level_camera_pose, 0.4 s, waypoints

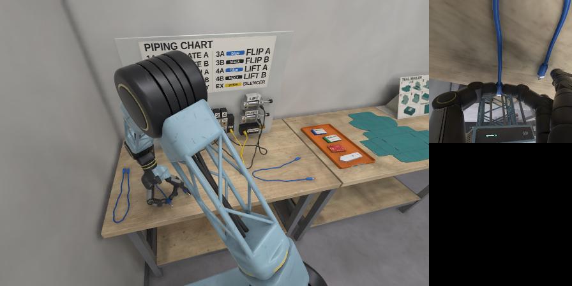R -201 714 455, 34 90 -29, 79 -10 60, 7, tips 0 -18 158, 30 102 173, 0 12 160, -30 95 176. Base. Head -16 40. Camera 750, 0 64 77, 100 0 0
R450679364534590471579490560007t500500500i500500500m500500500r500500500 B500500500 E500500

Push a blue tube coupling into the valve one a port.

R451658370542589484557488581000t500512493i500490505m500482489r500497501
